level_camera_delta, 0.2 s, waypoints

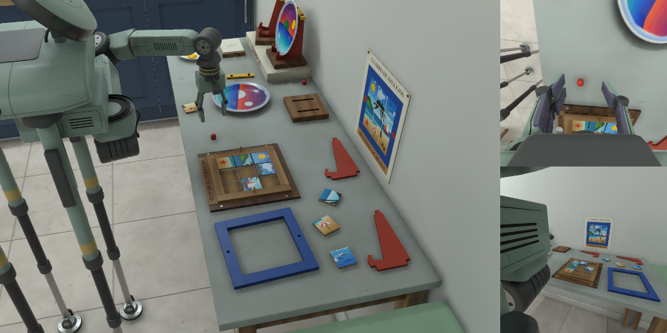R -126 872 1310, 1 100 -1, 95 0 31, 63. Base. Camera 959, 0 64 77, 100 0 0

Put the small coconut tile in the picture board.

R469503552501497500500 B500500500
